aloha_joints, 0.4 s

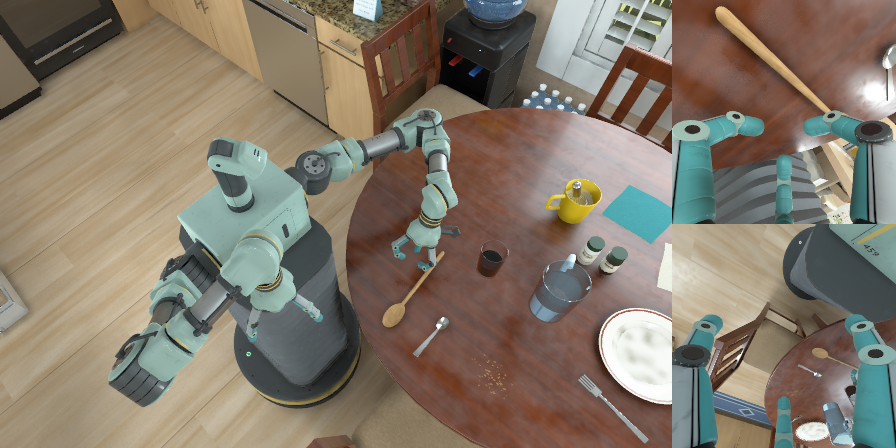R joints 133 32 -79 110 -92 133 129, 310 -121 1273, 0 0 -100, 0 100 0, 142, tips 0 -82 147, 71 41 147, -71 41 147. L joints 74 75 -66 127 -105 99 9, 357 284 990, -1 -36 -93, 98 -20 7, 48, tips 0 32 133, 28 -16 133, -28 -16 133. Torso joints 367. Camera 720 -264 2221, -42 33 -84, 71 70 -8
[1.286, 1.313, -1.159, 2.216, -1.841, 1.725, 0.153, 0.34, 0.000, 0.032, 0.133, 0.028, -0.016, 0.133, -0.028, -0.016, 0.133, 2.314, 0.555, -1.386, 1.912, -1.613, 2.330, 2.247, 1.00, 0.000, -0.082, 0.147, 0.071, 0.041, 0.147, -0.071, 0.041, 0.147, 0.367]

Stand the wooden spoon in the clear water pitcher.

[1.410, 1.220, -1.252, 2.208, -2.140, 2.003, 0.302, 0.34, 0.000, 0.032, 0.133, 0.028, -0.016, 0.133, -0.028, -0.016, 0.133, 2.313, 0.555, -1.385, 1.913, -1.613, 2.329, 2.248, 1.00, 0.000, -0.082, 0.147, 0.071, 0.041, 0.147, -0.071, 0.041, 0.147, 0.367]
